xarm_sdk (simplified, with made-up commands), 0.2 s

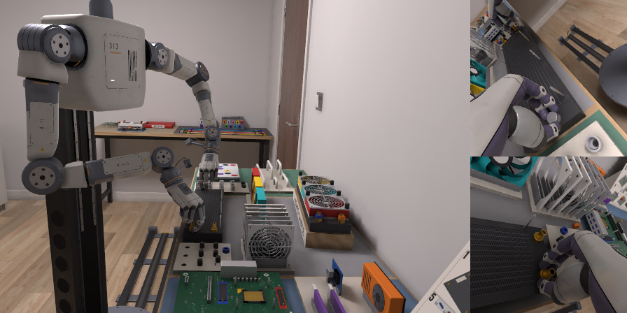R 392 -30 845, 0 0 -100, 99 -17 0, 11, tips 14 34 124, 24 61 125, 6 60 125, -10 41 57, -22 41 51. L 248 337 846, 1 0 -100, -31 95 0, 11, tips 16 -34 124, 25 -61 126, 5 -58 125, -10 -41 57, -22 -41 51. Base. Camera 888 -906 1299, -37 90 -22, 92 39 3
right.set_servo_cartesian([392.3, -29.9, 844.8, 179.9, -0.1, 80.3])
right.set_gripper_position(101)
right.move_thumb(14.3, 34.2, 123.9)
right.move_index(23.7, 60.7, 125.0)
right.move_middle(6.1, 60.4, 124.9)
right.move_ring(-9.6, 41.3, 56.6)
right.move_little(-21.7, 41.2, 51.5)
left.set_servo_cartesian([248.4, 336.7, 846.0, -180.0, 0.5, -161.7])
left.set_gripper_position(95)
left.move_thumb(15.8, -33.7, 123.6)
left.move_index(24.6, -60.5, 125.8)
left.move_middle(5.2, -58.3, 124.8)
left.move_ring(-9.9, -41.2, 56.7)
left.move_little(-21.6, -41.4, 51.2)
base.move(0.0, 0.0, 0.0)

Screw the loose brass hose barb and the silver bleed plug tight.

right.set_servo_cartesian([392.5, -30.6, 844.8, 179.9, 0.1, 79.8])
right.set_gripper_position(0)
right.move_thumb(17.5, 53.3, 116.9)
right.move_index(22.1, 51.1, 121.8)
right.move_middle(5.7, 50.7, 121.0)
right.move_ring(-9.7, 41.8, 56.2)
right.move_little(-21.5, 41.5, 51.1)
left.set_servo_cartesian([247.9, 336.5, 846.0, -180.3, 0.0, -174.3])
left.set_gripper_position(0)
left.move_thumb(17.2, -51.5, 117.0)
left.move_index(21.9, -47.8, 121.4)
left.move_middle(5.4, -49.9, 120.7)
left.move_ring(-10.3, -42.4, 56.0)
left.move_little(-21.1, -40.8, 51.8)
base.move(0.1, 0.0, 0.0)
